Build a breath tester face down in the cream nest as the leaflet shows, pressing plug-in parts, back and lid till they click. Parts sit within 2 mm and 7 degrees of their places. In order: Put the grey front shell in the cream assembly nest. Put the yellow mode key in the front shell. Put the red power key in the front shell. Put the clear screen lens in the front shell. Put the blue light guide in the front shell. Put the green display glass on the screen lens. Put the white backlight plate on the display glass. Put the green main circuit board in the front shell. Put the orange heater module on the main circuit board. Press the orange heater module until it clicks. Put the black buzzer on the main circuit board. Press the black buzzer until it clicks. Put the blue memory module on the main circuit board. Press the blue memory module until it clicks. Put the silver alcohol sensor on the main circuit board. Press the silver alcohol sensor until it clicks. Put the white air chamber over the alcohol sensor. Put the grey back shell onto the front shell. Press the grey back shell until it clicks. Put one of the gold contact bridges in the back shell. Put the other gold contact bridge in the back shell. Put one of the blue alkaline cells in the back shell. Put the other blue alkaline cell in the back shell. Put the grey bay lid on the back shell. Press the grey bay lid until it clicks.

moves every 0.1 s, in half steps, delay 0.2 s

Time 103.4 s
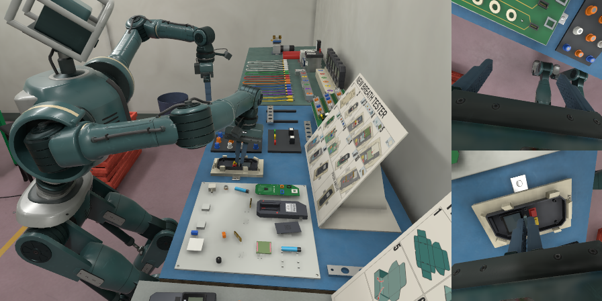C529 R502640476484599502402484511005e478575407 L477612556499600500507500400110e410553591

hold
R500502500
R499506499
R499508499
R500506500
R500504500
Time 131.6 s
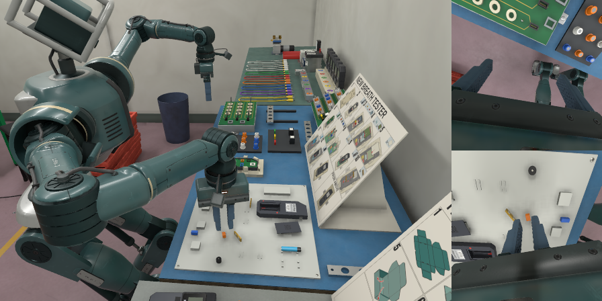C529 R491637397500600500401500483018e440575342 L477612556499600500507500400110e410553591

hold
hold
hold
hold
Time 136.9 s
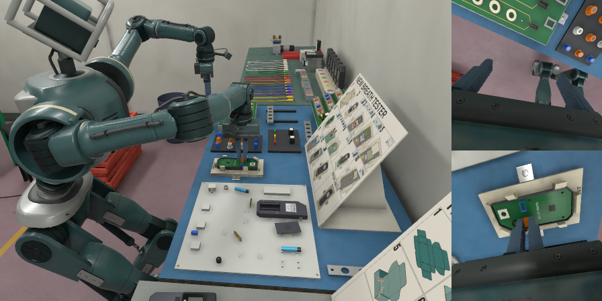C529 R504639479500600500401500511008e477572409 L477612556499600500507500400110e410553591

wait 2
R500500500
hold
R500496500
R500492500
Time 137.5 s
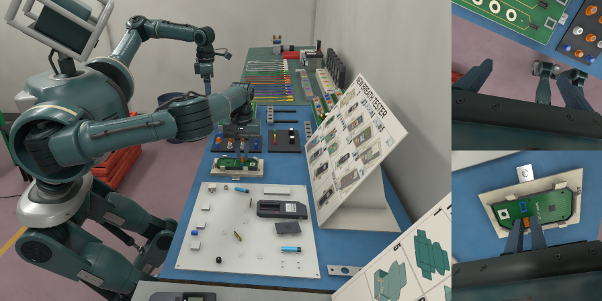C529 R504639479499600499401499511014e477572409 L477612556499600500507500400110e410553591

R500488500
R500488500
R500492500
hold
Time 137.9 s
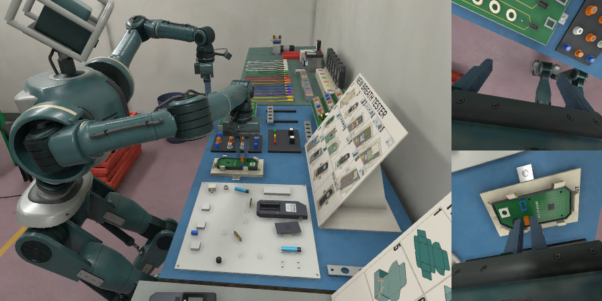C529 R504637479499600499401499511014e477571409 L477612556499600500507500400110e410553591

hold
R500500500500500500487
hold
hold
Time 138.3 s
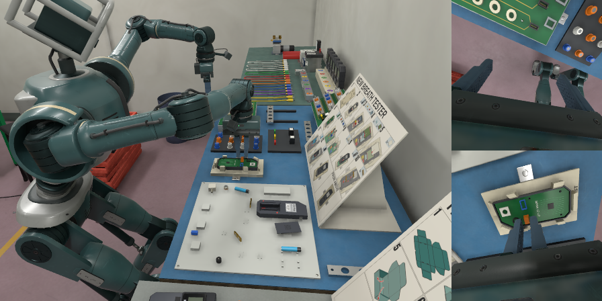C529 R504636479499600499401499511013e477571409 L477612556499600500507500400110e410553591

hold
R500502500
R500512500
R500522500
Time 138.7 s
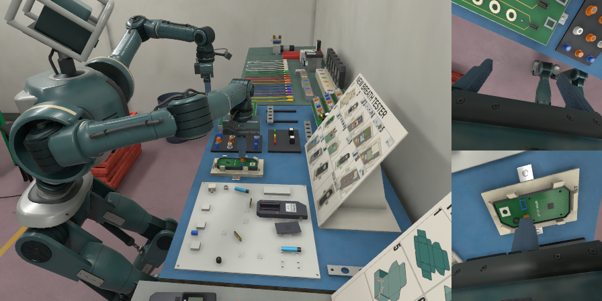C529 R504636479499600499401499511000e477571409 L477612556499600500507500400110e410553591

R500526500
R499530499500500500500
R499538499
R499542499
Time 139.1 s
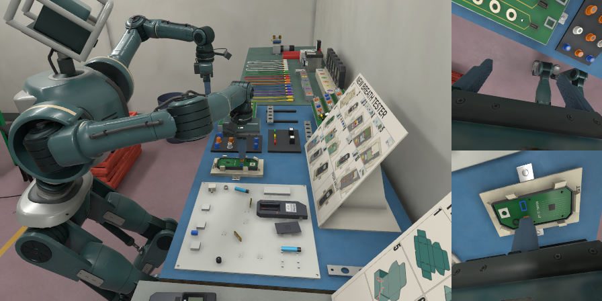C529 R504638479500600500401500511000e477572409 L477612555499600500507500400110e410553591

hold
hold
R499524499
R499504496
R497486492
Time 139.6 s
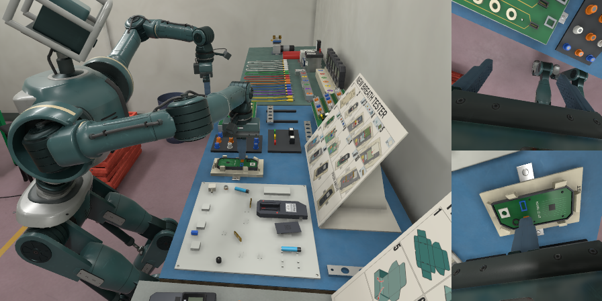C529 R504638479500600500401500511000e477572409 L476612555500600500507500400110e410553591

R499472487 L500498500
R500476492
hold
hold
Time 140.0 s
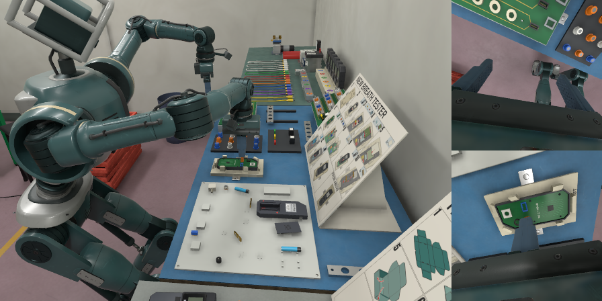C529 R504634477499600500401500511000e477570407 L477612556499600500507500400110e410553591

R496494482500498500521
R493490462500496500500
R490490439500494500500
R487494419500494500500
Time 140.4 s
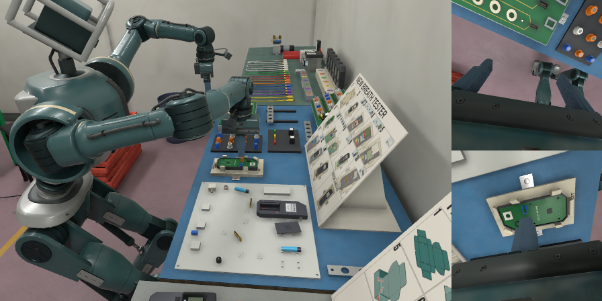C529 R503633474499600500400500510002e477569405 L477612556499600500507500400110e410553591

R485496400500492500500
R483496387500492500500e468492394
R482498380500492500500e458494392
R480500378499492501500e449502392
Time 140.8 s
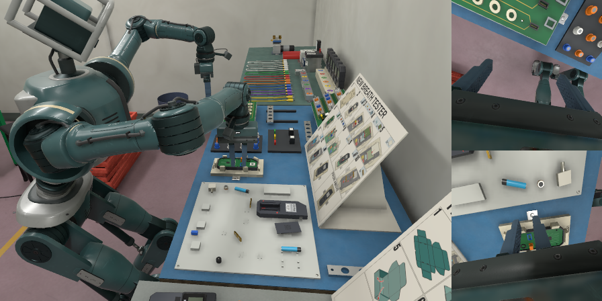C529 R501632455500600500400500504021e474568388 L477612556499600500507500400110e410553591

R479500377499492501500e442508397
R479502377499492501500e435512404
R480502378499490501500e428516411
R480504378499490501500e422522416
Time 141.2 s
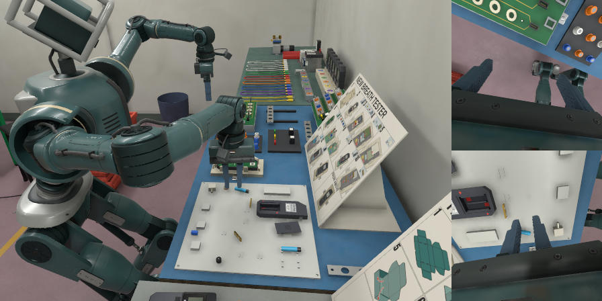C529 R496631428500600500400500498021e463568364 L477612556499600500507500400110e410553591

R480506378500492500500e418522426
R482508383500492500500
R483510392499492501500
R485512405499494501500
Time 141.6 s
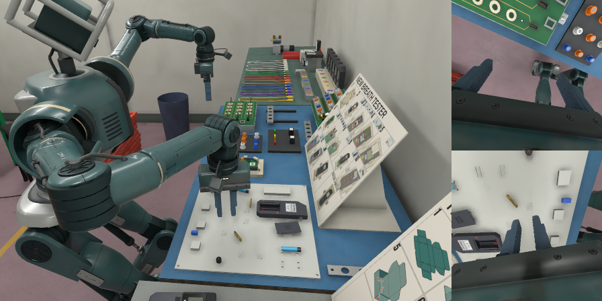C529 R492632401500600500400500491021e445572345 L477612556499600500507500400110e410553591

R487516422499494501500
R490516436499494501500
R494520460
R497522480499498499500
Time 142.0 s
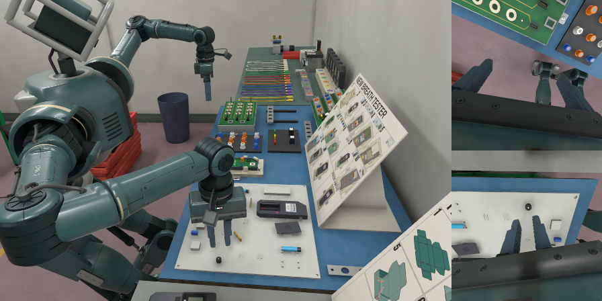C529 R489635381499600500401499486021e430578336 L477612556499600500507500400110e410553591

R500514492
R500504497500500500500
hold
hold
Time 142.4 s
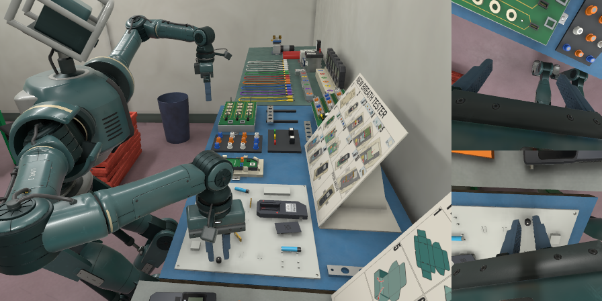C529 R489638377500600500401500484021e426580334 L477612556499600500507500400110e410553591

R499510510
R499520518
R499520513
R499514504
R500508500
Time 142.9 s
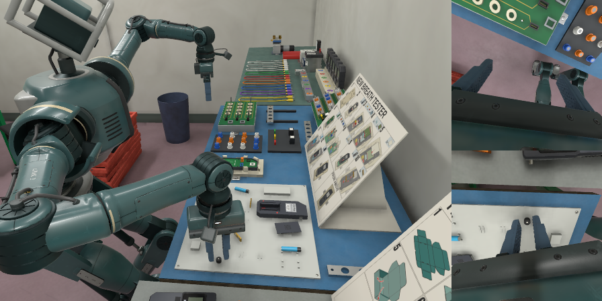C529 R489641379500600500401500485021e427580335 L477612556499600500507500400110e410553591

R500506500
hold
hold
hold
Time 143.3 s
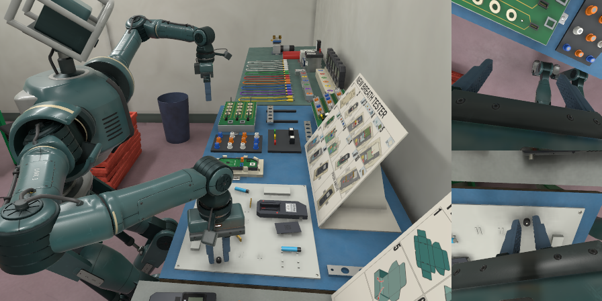C529 R488643379500600500401500485021e428581335 L477612556499600500507500400110e410553591

R500500500500500500489
hold
hold
hold
R500500500500500500497
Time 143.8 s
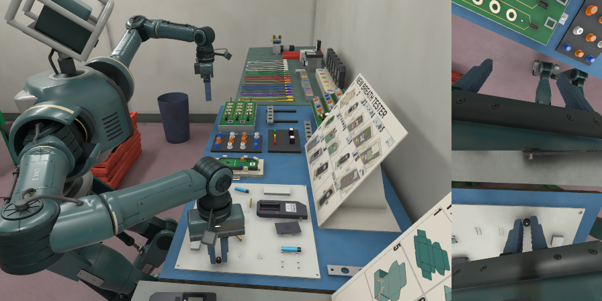C529 R488643379500600500401500485012e428581335 L477612556499600500507500400110e410553591

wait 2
R500482503
R503464511500496500500
R508460540500482500500
R515468569500466500500e549470524
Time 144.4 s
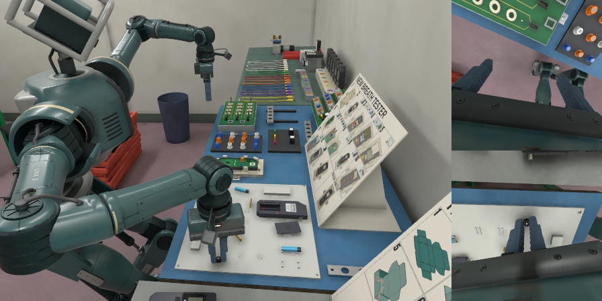C529 R488642379500600500401499485011e428580335 L477612556499600500507500400110e410553591

R522476596500458500500
R525480613500456500500
R525488622500456500500
R527492623500458500500
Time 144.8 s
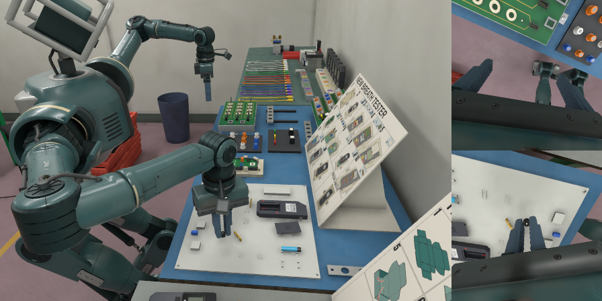C529 R491634393500600500407500463011e438575340 L477612556499600500507500400110e410553591

R527494623500458500500e580480581
R527496623503458500500e573484588
R528498622503458500500e568490596
R527500620500458500500
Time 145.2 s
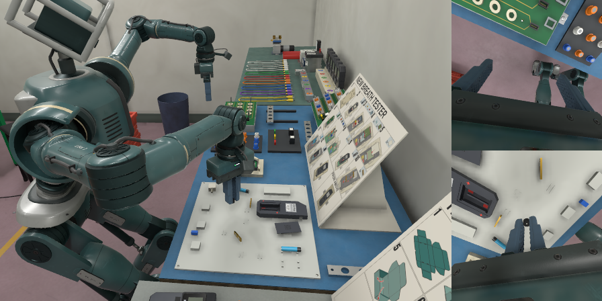C529 R497632421499600499424499435011e458570357 L477612556499600500507500400110e410553591

R525500622500458500500
R527500620501458499500
R525502613501458499500
R522504602501460499500
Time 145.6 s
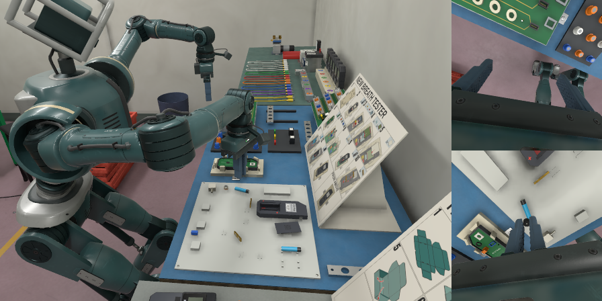C529 R503632448499600499449499414011e472569380 L477612556499600500507500400110e410553591

R521506586501466499500
R518506569501470499500
R513512547501476499500
R508516528499484499500
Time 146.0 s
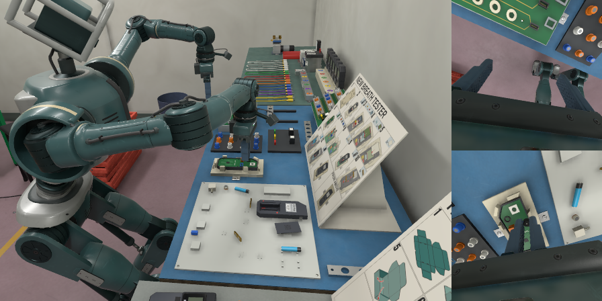C529 R507633471499600500476499403011e477572402 L477612556499600500507500400110e410553591

R504512513
R501506504
R500504500501500499500
hold
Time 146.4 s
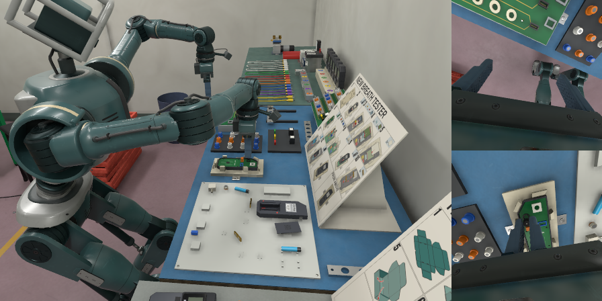C529 R509635478499600499489499401011e478574410 L477612556499600500507500400110e410553591

hold
hold
R501506499
R501510499
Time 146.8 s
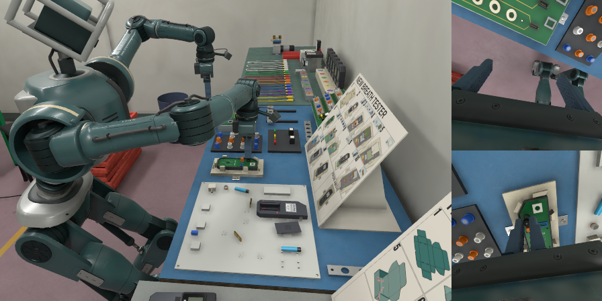C529 R509636478500600500489500401011e478575410 L477612556499600500507500400110e410553591

R501510499
R501508499
R500506500
R500504500
